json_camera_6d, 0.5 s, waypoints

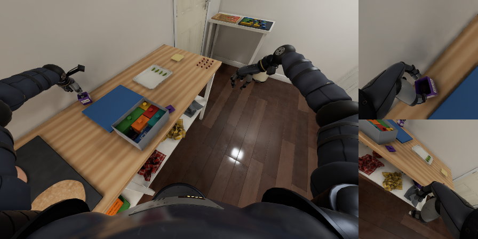R 332 -189 676, -1 58 81, -85 -44 30, 26, tips 15 26 124, 23 67 126, 7 68 125, -10 41 66, -22 39 59. L -596 -158 722, 0 57 82, 67 61 -42, 49, tips 15 -15 125, 24 -78 126, 7 -79 126, -10 -41 64, -22 -40 57. Base. Camera 571, 0 -57 -82
{"right": {"position": [0.332, -0.189, 0.676], "rotation": [-0.527, 0.686, -0.502, -0.850, -0.435, 0.297], "gripper": 0.026, "thumb": [0.015, 0.026, 0.124], "index": [0.023, 0.067, 0.126], "middle": [0.007, 0.068, 0.125], "ring": [-0.010, 0.041, 0.066], "little": [-0.022, 0.039, 0.059]}, "left": {"position": [-0.596, -0.158, 0.722], "rotation": [0.744, -0.548, 0.383, 0.668, 0.612, -0.423], "gripper": 0.049, "thumb": [0.015, -0.015, 0.125], "index": [0.024, -0.078, 0.126], "middle": [0.007, -0.079, 0.126], "ring": [-0.010, -0.041, 0.064], "little": [-0.022, -0.040, 0.057]}, "base": [0.000, 0.000, 0.000]}

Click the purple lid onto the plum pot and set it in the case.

{"right": {"position": [0.332, -0.189, 0.676], "rotation": [-0.527, 0.686, -0.502, -0.850, -0.435, 0.297], "gripper": 0.026, "thumb": [0.015, 0.025, 0.125], "index": [0.023, 0.067, 0.126], "middle": [0.007, 0.068, 0.125], "ring": [-0.010, 0.041, 0.066], "little": [-0.021, 0.039, 0.059]}, "left": {"position": [-0.560, -0.170, 0.696], "rotation": [0.759, -0.533, 0.374, 0.651, 0.624, -0.432], "gripper": 0.031, "thumb": [0.015, -0.025, 0.124], "index": [0.024, -0.070, 0.125], "middle": [0.007, -0.069, 0.125], "ring": [-0.010, -0.040, 0.066], "little": [-0.021, -0.039, 0.059]}, "base": [0.000, 0.000, 0.000]}
